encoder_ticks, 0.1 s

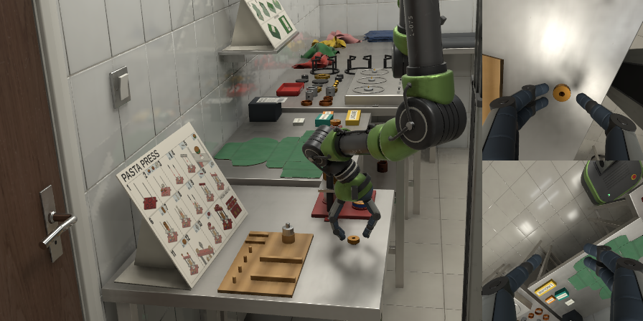R joints 88 9 117 -20 -91 -153, 61 -678 1110, 0 0 -100, 51 86 0, 64, tips 0 -41 145, 12 40 147, -12 40 147. L joints -41 -16 91 31 -101 51, 205 38 811, 0 0 -100, -98 -18 0, 41, tips 0 29 146, 12 -29 146, -12 -29 146. Torso joints 787. Base. Camera 37 1556 1522, 26 -91 -32, -96 -26 -7
3046,2152,3376,1816,1014,302,64,0,-41,145,12,40,147,-12,40,147,1579,1870,3083,2398,900,2624,41,0,29,146,12,-29,146,-12,-29,146,787,0,0,2048

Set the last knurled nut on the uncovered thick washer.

3046,2152,3376,1816,1014,302,64,0,-41,146,12,40,147,-12,40,147,1578,1877,3053,2396,921,2611,33,0,24,146,12,-24,147,-12,-25,146,787,0,0,2048
